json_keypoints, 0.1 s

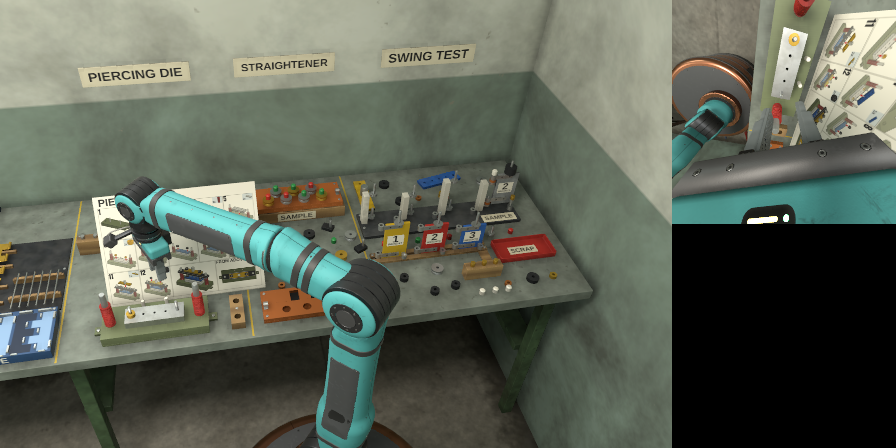R 381 397 201, 1 -1 -100, 87 49 0, 33. Base. Camera -709 157 1300, 73 -13 -67, -15 -99 3
{"arm": {"points": [379.7, 398.7, 321.4, 357.7, 384.2, 201.4, 403.6, 410.0, 201.5]}, "base": [0.0, 0.0, 0.000]}

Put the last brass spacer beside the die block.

{"arm": {"points": [381.5, 326.9, 334.2, 361.6, 309.6, 214.3, 406.1, 337.7, 214.4]}, "base": [0.1, 0.0, 0.000]}
